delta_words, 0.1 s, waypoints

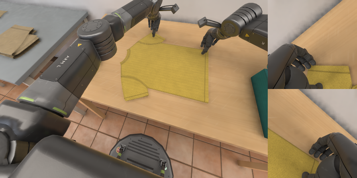R 349 402 461, 0 100 0, 31 0 95, 42, tips 15 18 124, 21 75 125, 4 75 125, -12 76 122, -27 78 109. L 108 402 628, 0 100 0, -31 0 -95, 42, tips 15 -18 124, 21 -75 125, 4 -75 125, -12 -76 122, -28 -77 109. Base. Head 18 51. Camera 434, -5 87 49, 100 6 0

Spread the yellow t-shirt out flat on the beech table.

R right 0 tipaway 0 close 1t500500500i500500500m500500500r500500500l500500500 L up 1 tipaway 0 close 1t500499500i500500500m500499500 B500500500
